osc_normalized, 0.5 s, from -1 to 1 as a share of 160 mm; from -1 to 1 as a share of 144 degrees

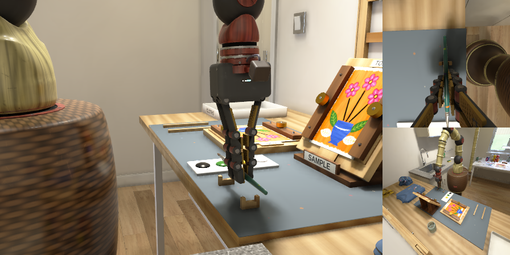R 360 -214 70, -1 -7 -100, -96 29 -1, 8. Base. Camera -35 -666 270, 53 82 -21, 84 -54 -1

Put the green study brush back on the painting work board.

[0.008, -0.007, -0.096, 0.003, -0.001, 0.004, 0.99, 0.000, 0.000, 0.000]
